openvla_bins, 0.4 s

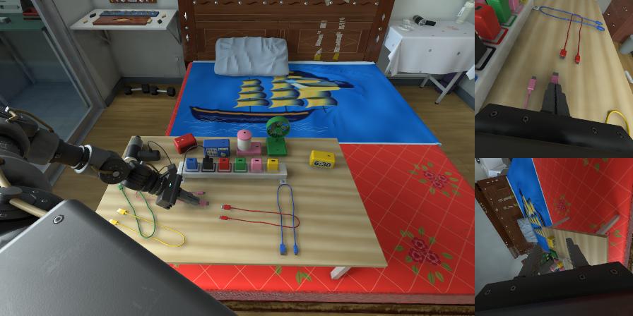R 551 154 469, -4 -16 99, -6 98 16, 47. L -145 147 785, 78 45 44, -6 74 -67, 1. Base. Head 31 48. Camera 1459, 0 -67 -74

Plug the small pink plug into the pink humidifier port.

128 128 128 128 128 128 110 130 129 127 128 128 128 29 128 128 128 128 128
